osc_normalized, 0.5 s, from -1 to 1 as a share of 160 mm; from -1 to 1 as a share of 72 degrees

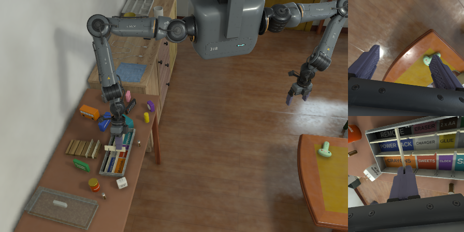R 315 -587 759, 40 -12 -91, -86 28 -42, 1. L 187 399 746, 0 0 -100, -14 99 0, 94. Base. Camera 1256 -470 1974, -66 11 -74, 19 98 -2

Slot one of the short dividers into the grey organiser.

[0.008, 0.007, -0.115, -0.001, 0.000, -0.005, 0.99, 0.000, 0.000, 0.000, 0.000, 0.000, 0.000, -1.00, 0.000, 0.000, 0.000]
